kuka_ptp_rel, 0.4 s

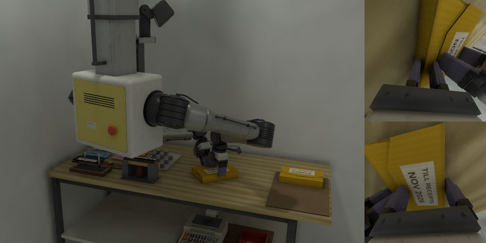R joints 69 35 -97 96 69 -67 -83, 508 -141 46, 6 10 -99, -53 -84 -11, 81. L joints 50 3 -57 57 -104 83 7, 539 -60 38, -31 -49 -82, -45 -68 58, 23. Torso joints 382. Base. Camera -979 -1010 772, 78 57 -27, 59 -81 1

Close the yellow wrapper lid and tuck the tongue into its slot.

R: PTP_REL {A1 3.40, A2 5.26, A3 0.98, A4 8.85, A5 -1.08, A6 -3.68, A7 2.95}
R: GRIP(92.6)
L: PTP_REL {A1 3.88, A2 5.26, A3 -2.08, A4 11.21, A5 -6.26, A6 2.46, A7 8.19}
L: GRIP(61.8)
SET_torso({t1 1.0})
